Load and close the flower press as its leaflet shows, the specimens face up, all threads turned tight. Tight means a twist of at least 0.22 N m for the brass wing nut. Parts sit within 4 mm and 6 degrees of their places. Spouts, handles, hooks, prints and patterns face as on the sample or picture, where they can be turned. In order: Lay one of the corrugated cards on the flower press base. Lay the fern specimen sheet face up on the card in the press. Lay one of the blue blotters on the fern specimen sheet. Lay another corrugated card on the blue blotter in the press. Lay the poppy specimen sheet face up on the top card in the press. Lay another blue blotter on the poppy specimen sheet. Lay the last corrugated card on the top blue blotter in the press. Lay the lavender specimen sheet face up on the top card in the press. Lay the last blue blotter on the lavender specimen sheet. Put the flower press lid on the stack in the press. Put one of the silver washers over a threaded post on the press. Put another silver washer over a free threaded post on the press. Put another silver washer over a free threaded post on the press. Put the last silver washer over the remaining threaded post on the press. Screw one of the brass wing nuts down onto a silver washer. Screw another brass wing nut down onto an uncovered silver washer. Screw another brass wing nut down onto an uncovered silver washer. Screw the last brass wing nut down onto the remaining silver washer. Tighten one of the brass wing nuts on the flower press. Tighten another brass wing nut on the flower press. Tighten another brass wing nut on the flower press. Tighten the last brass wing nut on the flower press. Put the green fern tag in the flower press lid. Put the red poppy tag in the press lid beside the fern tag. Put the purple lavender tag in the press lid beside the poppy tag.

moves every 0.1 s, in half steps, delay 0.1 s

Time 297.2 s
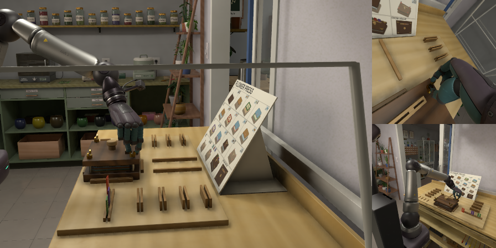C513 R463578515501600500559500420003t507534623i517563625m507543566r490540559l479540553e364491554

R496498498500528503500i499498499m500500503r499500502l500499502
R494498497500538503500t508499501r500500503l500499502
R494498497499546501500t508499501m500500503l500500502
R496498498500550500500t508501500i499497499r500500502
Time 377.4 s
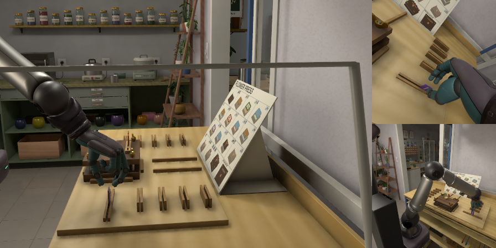C513 R453584468500600500599500511018t515530624i524563626m506563625r490540566l479539559e358488496

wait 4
R498498504
hold
hold
hold
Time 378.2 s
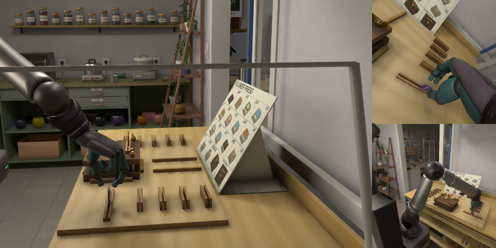C513 R453584469500600500599500511018t515530624i524563626m506563625r490540566l479539559e358488496

hold
R499512499
R499526499
R499532499
R499528499
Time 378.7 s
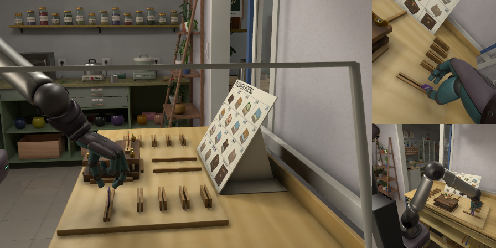C513 R453587468500600500599500511018t515530624i524563626m506563625r490540566l479539559e359489495

R499518499
R499508501
hold
hold
